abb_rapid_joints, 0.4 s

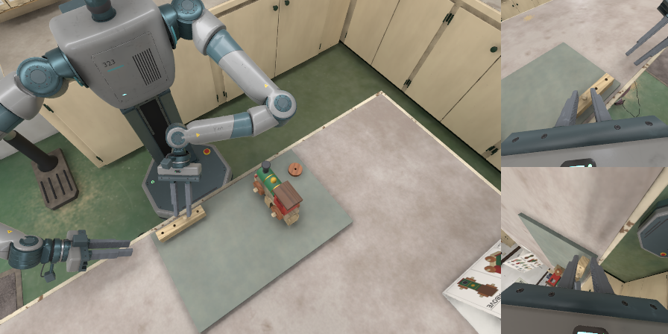R joints 46 77 -63 111 -63 42 90, 536 -309 75, 27 72 -64, -91 -2 -41, 30. L joints 70 17 -89 126 29 -83 -108, 540 -101 100, 57 -41 -71, -59 -81 0, 30. Torso joints 804. Base. Camera 937 -65 1008, -40 24 -88, 55 83 -3
T_ROB_R: MoveAbsJ [45.8,76.5,-63.3,111.1,-63.0,41.8,89.6], vmax, fine, tool0;
T_ROB_R: g_MoveTo 30.3;
T_ROB_L: MoveAbsJ [69.8,17.3,-89.1,126.4,29.0,-82.6,-107.9], vmax, fine, tool0;
T_ROB_L: g_MoveTo 30.1;
Set_torso [804.1];
Set_base [0.0,0.0,0.0];

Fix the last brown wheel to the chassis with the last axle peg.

T_ROB_L: MoveAbsJ [69.6,17.5,-89.3,125.9,28.8,-81.9,-108.2], vmax, fine, tool0;
Set_base [0.0,0.1,0.0];
